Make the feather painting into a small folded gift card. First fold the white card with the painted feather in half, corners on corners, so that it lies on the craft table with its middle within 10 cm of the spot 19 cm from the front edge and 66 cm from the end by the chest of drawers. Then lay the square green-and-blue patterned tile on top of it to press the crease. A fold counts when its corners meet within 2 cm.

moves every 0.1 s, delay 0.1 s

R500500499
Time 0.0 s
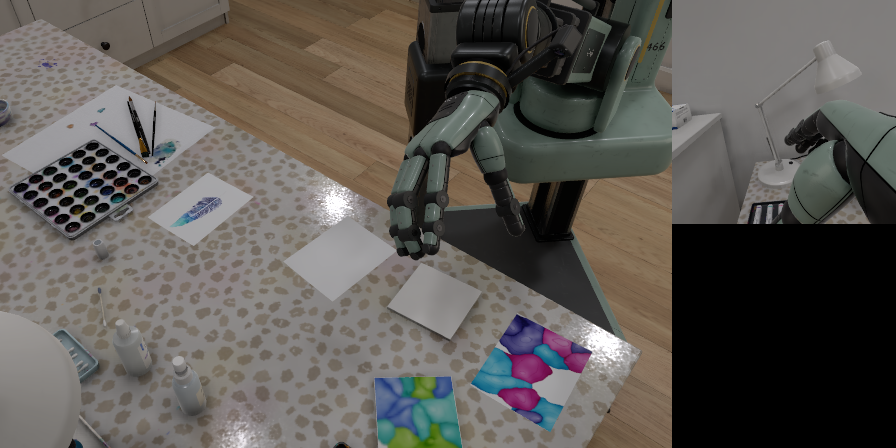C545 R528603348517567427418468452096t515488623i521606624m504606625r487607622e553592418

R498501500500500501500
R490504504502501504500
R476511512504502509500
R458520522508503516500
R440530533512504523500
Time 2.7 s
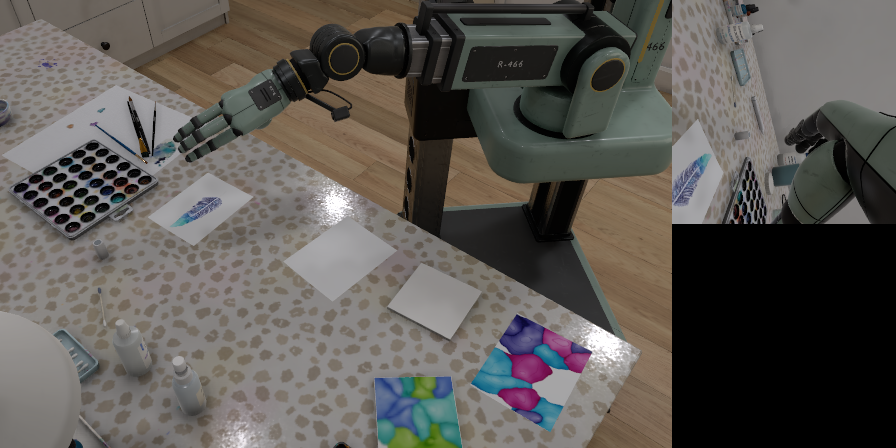C545 R450647442428567519452472417096t515488623i521606624m504606625r487607622e522622464

hold
R499501499500500498500t500502501i500499501m500498500r500498500
R498503499500500496500t500505501i500495501m500495500r500495500
R496507498499500491500t500508501i500492501m500492500r500492500
R494512497497500487500t500507501i500493501m500490500r500490500
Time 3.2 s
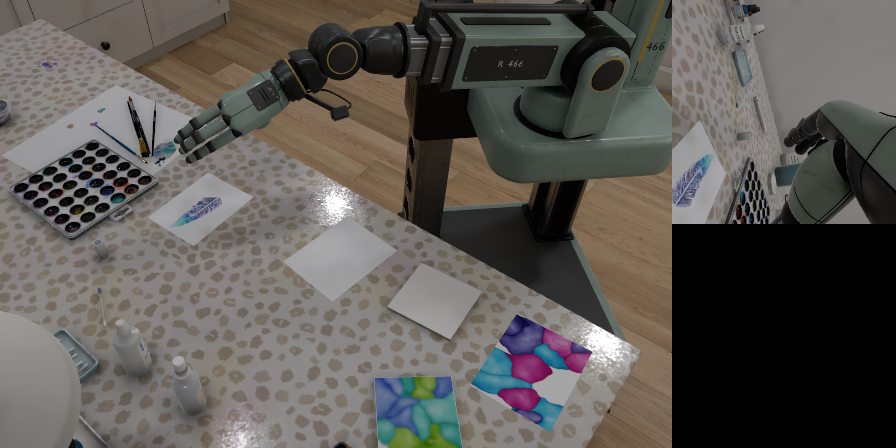C545 R450649442432571519450474417090t515495624i521599625m504600625r488600622e520622464

R491516495496500483500t500506500i500495500m500495500r500495500
R490519495495500480500t500505500i500496500m500495500r500495500
R489520494495500478500t500504500i500496500m500496500r500496500
R488521495495500477500t500503500i500499500m500498500
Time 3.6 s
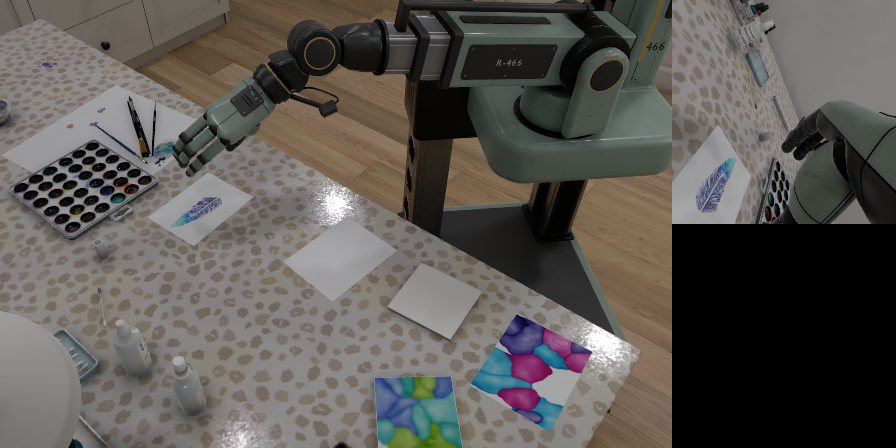C545 R447656440450586514445481419078t515500624i521593626m504593625r488593622e510620463

R488521495495500477500t500510501i500495501m500497500
R488521495495500477500t500501500i500501500m500499500
R488521495495500477500t500505500i500497500m500498500
R488521495495500478500t500496499i500501499m499500500
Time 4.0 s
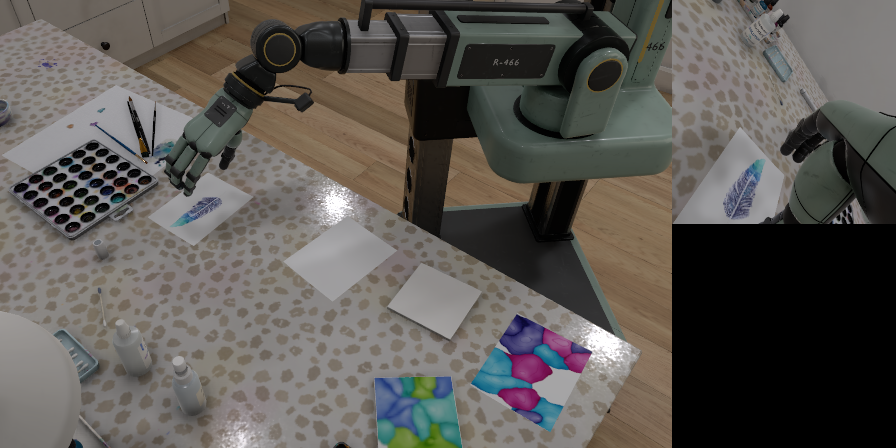C545 R444664439475596508441492419071t515506625i521591626m504591625r488592622e496620463

R488520496495500480500m500501500
R490518496496500482500i500501500m500501500
R493513497497500486500
R496508497498500490500
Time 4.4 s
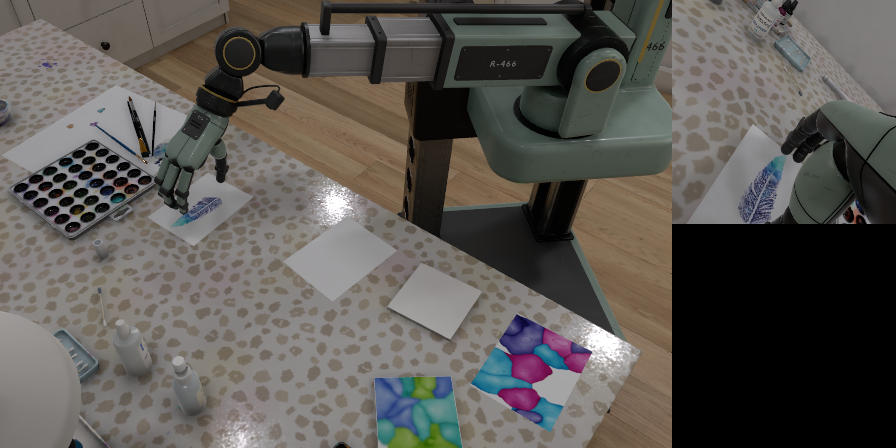C545 R441670438495600503441500420075t515502624i521592626m504592625r488592622e483622464

R498504498
hold
hold
hold
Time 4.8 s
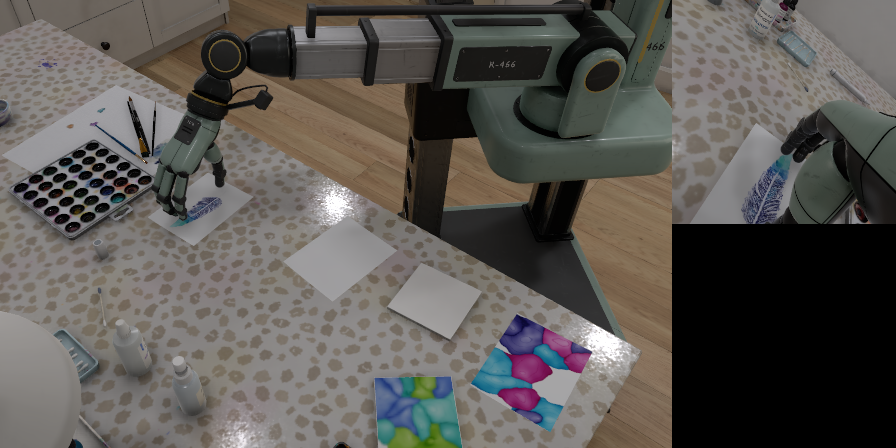C545 R441671437498600503441501420075t515502624i521592626m504592625r488592622e480623464

hold
R500501500500501500500
R499503500
R499505500
R499506500499501500500
R500506500
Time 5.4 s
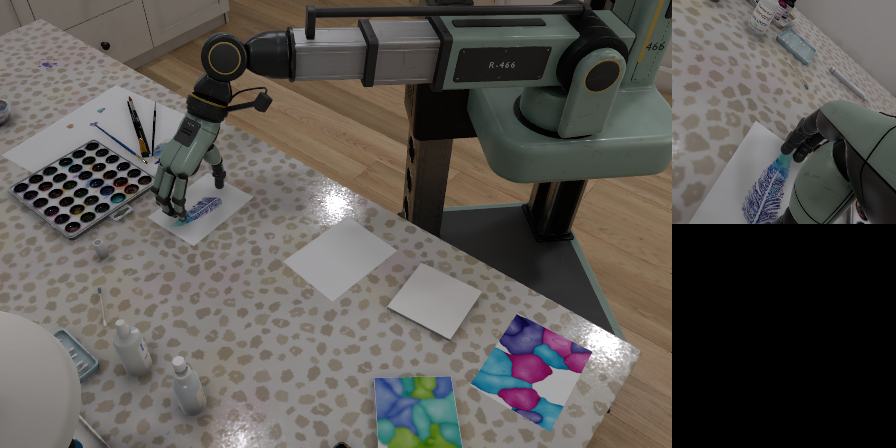C545 R440673437498600502440501420075t515502624i521592626m504592625r488592622e480624464

R500506500
R500506500
R500506499
R500506499
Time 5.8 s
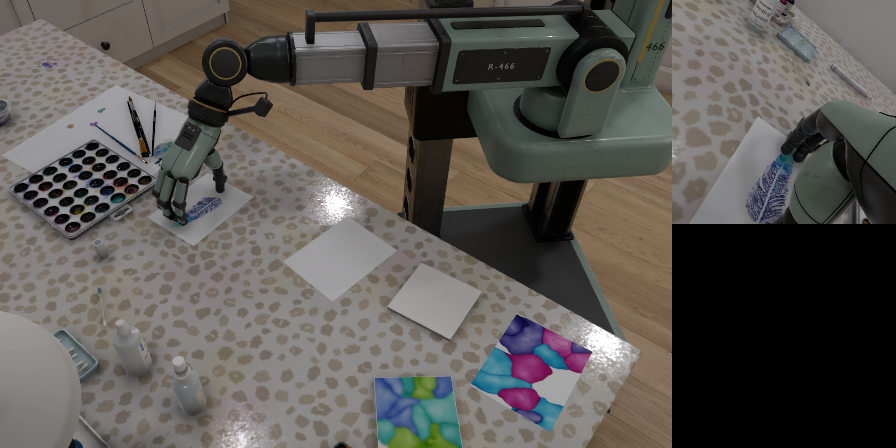C545 R440675438497600501439500421075t515502624i521592626m504592625r488592622e480626465

R500507499
R500500499500500500500
Rm500500501
Rt500500501
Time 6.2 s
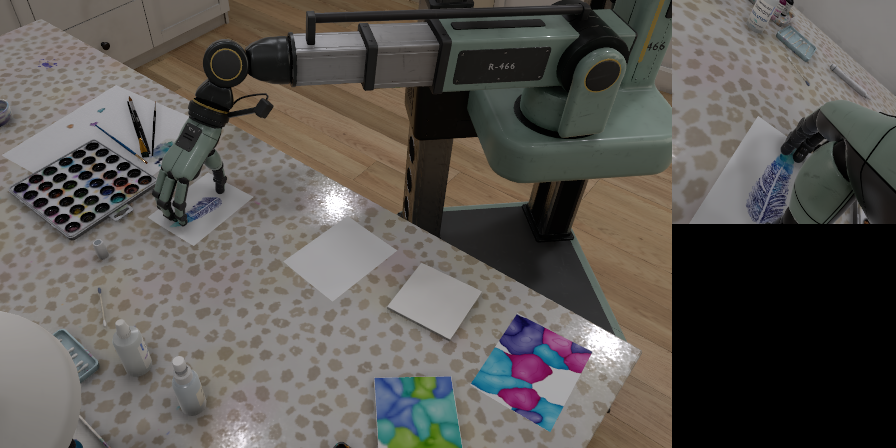C545 R440675438497600501439499421075t515502624i521592626m504592625r488592622e480626465

R501500499501500500500
hold
hold
Rt500498500i500501500
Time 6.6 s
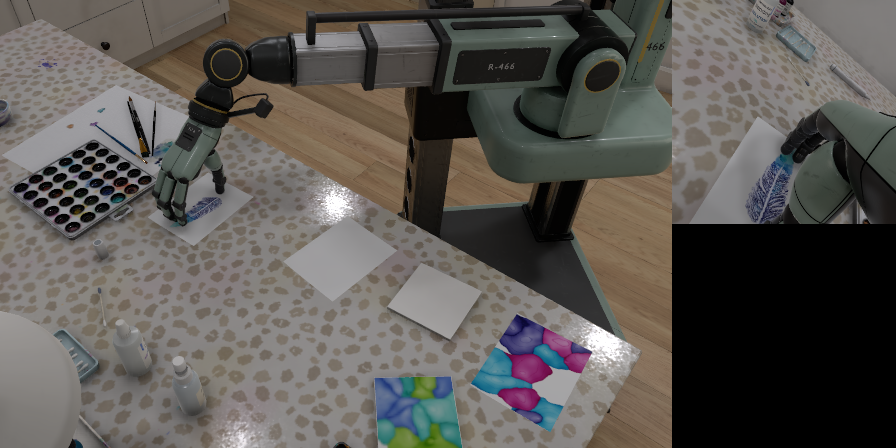C545 R440675438497600502439499421075t515502625i521592626m504591626r488592622e480626465

R500501500t500502500i500499500m500499500r500497500
R500503500t500507500i500496500m500497499r500495500
R500504500t500512500i500493500m500496499
R500505500t500511500m500496500r500497500
R500505499t500509500m500497500r500497500
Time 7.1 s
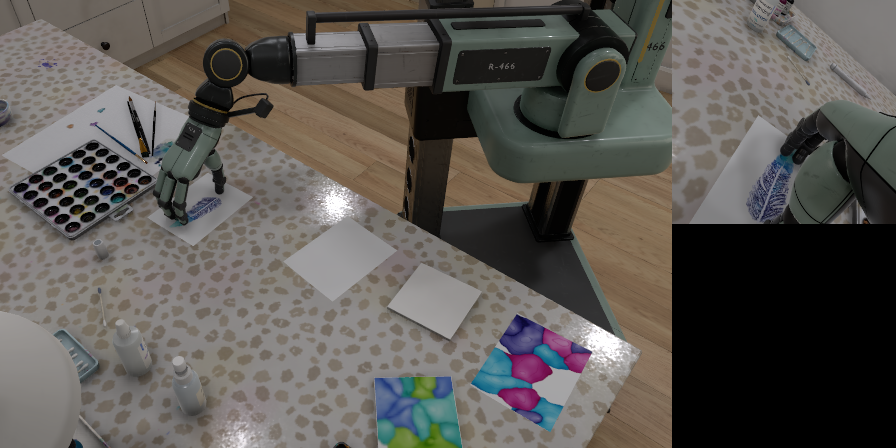C545 R440675438497600502439500421069t515505625i521589625m504588625r488587622e480626465

Rt500506500i500496500r500496500
Rt500504500
Rt500503500i500497500r500497500
Rt500503500
Rt500502500
Ri500498500
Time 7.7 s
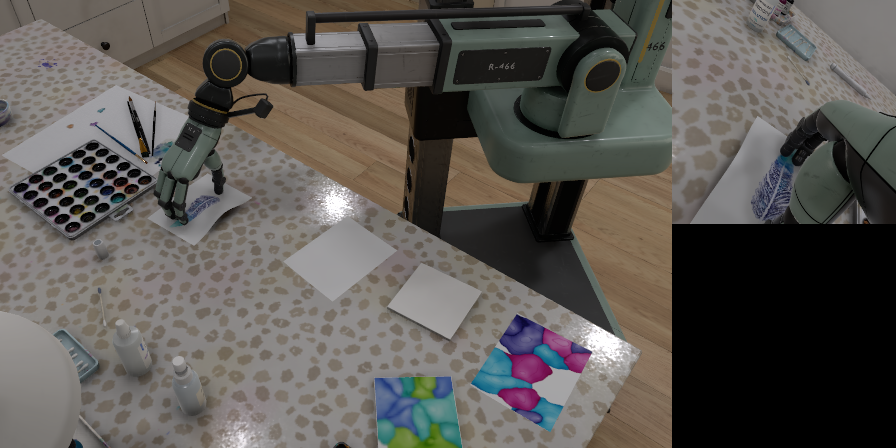C545 R440675438497600502439500421069t515504624i521589625m504587625r488582622e480626465

hold
Rt500504500i500497500m500499500
Rt501510500i500494500m500497500r500499500
Rt501517500i500490500m500495500
R501506500t501519499i500489500m500494500
Rt501517499i500490500m500495500r500498500
R500506499t501511499m500496500r500496500
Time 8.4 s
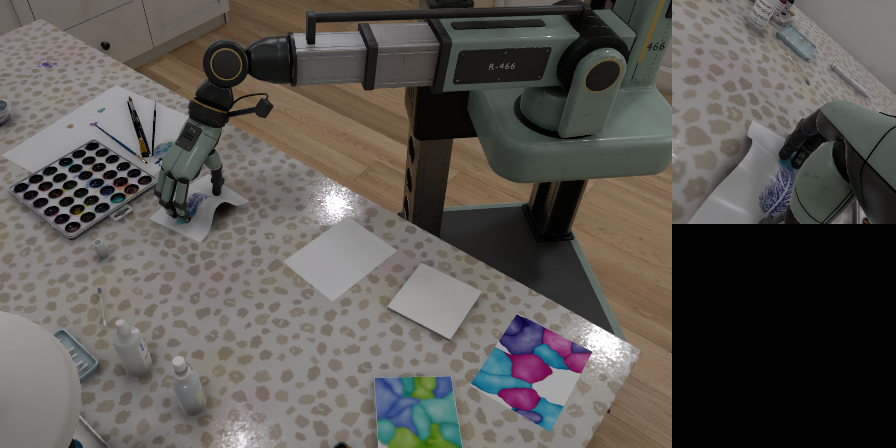C545 R440675438497600502439500421054t515514624i521583625m504582625r488581622e480626465

Rt501506500m500495500r500494500
Rt501503500i500495500
Rt501502500r500496500
Ri500497500
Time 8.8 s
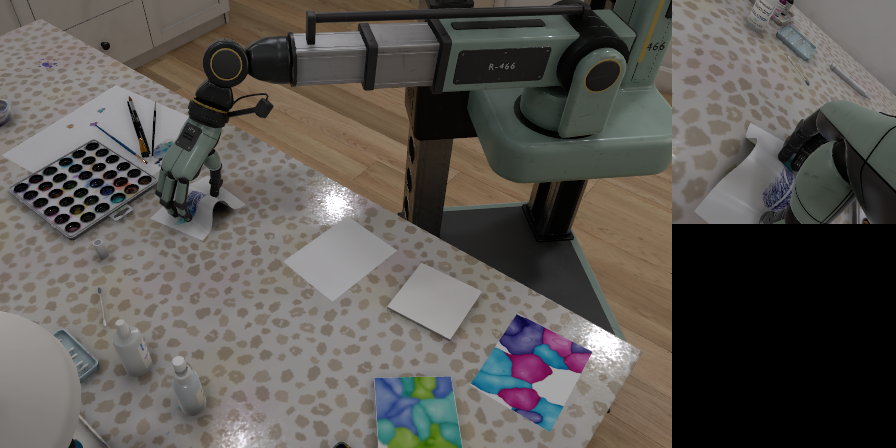C545 R440675438497600501439499421051t515514624i521580625m504580625r488574622e480626465

R500500499t500501500i500498500
R500501499t501506500i500495500m500497500
R501503499t501514499i500491500m501495500
R501501500t502521497i500488499m501493499r500499500
R501498500t501519497i500488499m500492499r500497500
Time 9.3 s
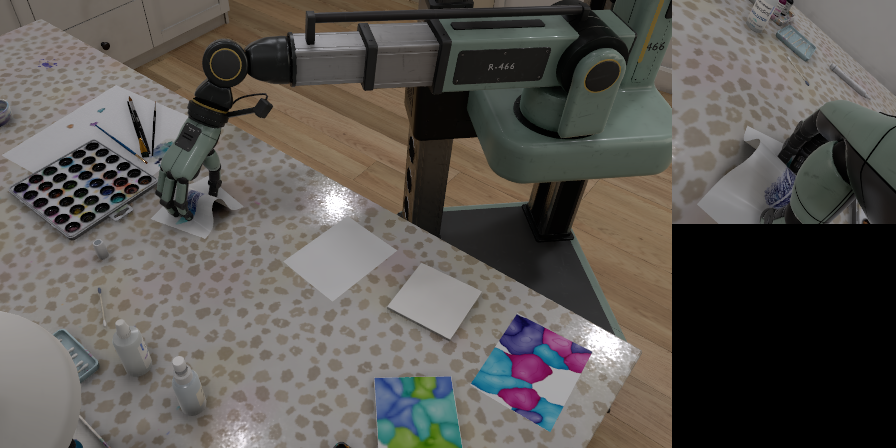C545 R440675438497600502439499421036t515524623i521574625m504576625r488574622e480626465

R501495500501499500500t501515497i499489498m500492499r500495500
R501491499t501510497i499491498m500492499r500493500
R500490498499499501500t501508498i500492499m500493500r500493500
R499490497496500503500t500507499i500494499m500494500r500494500
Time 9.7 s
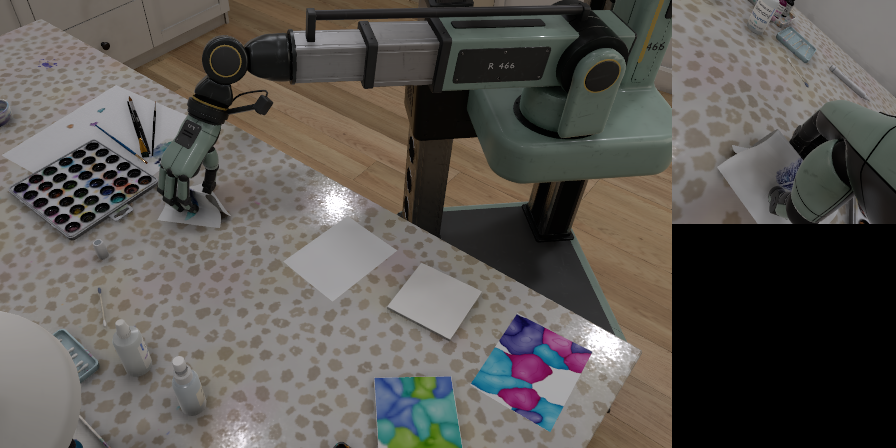C545 R440672438497600501440499420010t517539620i521562623m504565624r488566622e480624465

R497491495492500506500t500506499i500495499m500496500r500496500
R496493493488500509500t500506499i500495499m500495500r500496500
R495494491484500512500t500506498i500495499r500496500
R495495491482500514500i500495499m500496499r500496500
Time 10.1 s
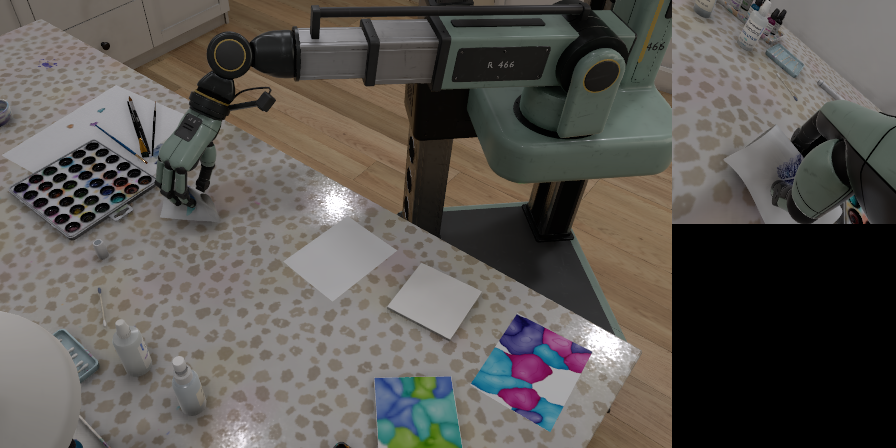C545 R438670435488599490441485421001t516543620i521558623m504560624r488562622e483626468

R494495491481500514500t500505498i500495499m500497499r500496500
R494496491481500514500t500506498m500497499
R494496490480500514500i500494499r500497500
R494496490480500515500m500498500
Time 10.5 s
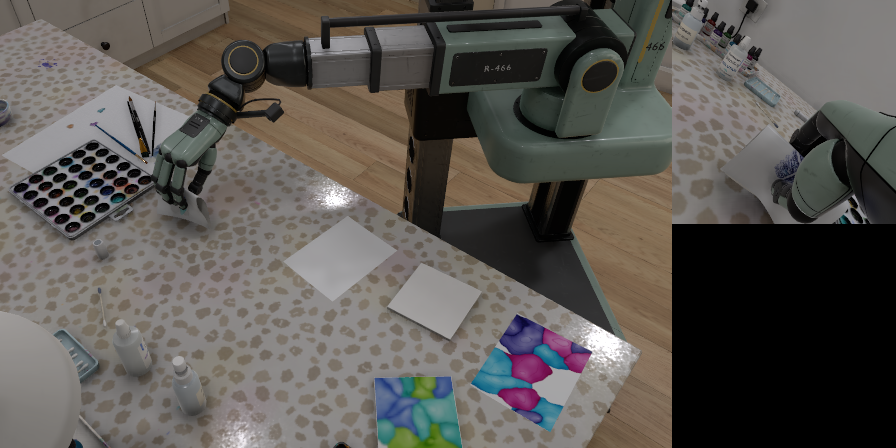C545 R436668431472591469446458427000t516543620i521557623m504557623r488558622e487634472

R494496490480500515500t501507498i499493498m500497500r500498500
R493497490481500514500t501508498i499493498r500498500
R495499493483500513500i499492498m500497500r500497499
R497502496485501511500t501509497m500497499
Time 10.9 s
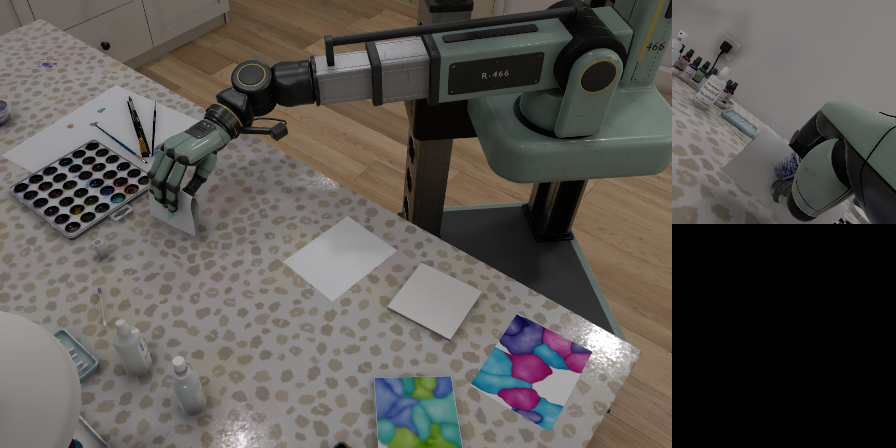C545 R433667427457574449456433440000t516543621i520557625m504556624r488555622e489644474

R501506501489501508500t501510496i500490497m500496499r500497500
R505512506
R508515510497500502500t501511496m501496499r500498500
R510517512
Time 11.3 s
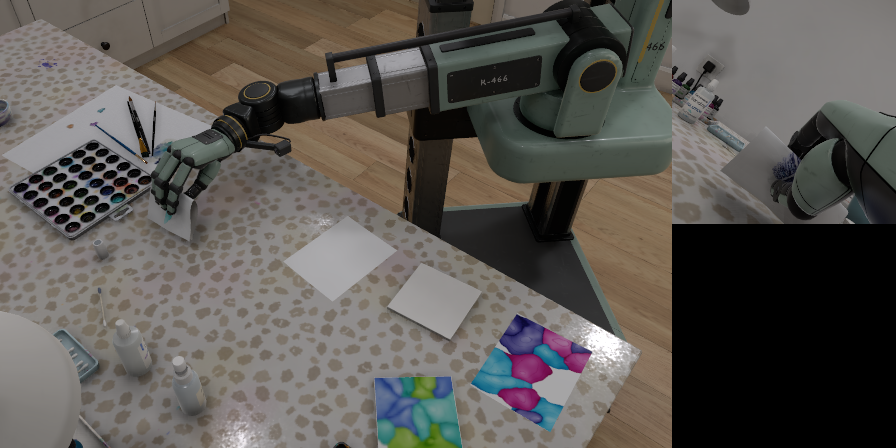C545 R434670429452567444459426446000t516543622i521557625m504555624r488553622e491652476

R510515511502499499500
R508513509505500496500i499489496m500496498r500498500
R506508505510500493500t501512495
R503504502514500490500
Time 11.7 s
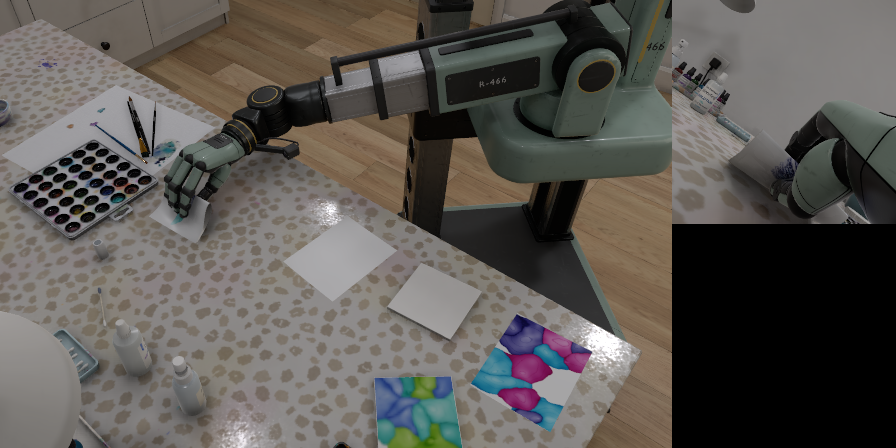C545 R437675433456573448456432442000t516543622i521557625m504555624r488552622e493653479

R501500500517500488500
R499499499519500486500
R499499498519500486500
R499499498520500485500
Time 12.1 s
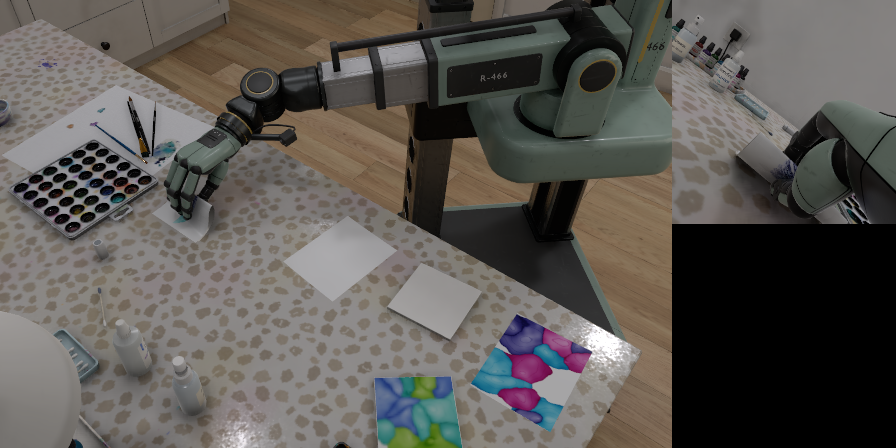C545 R437675433467586462448450431000t516544622i521557625m504555624r488551622e490643475

R499499498520500486500
R499500498520501486500
R498500498520501486500
R498501498520500485500
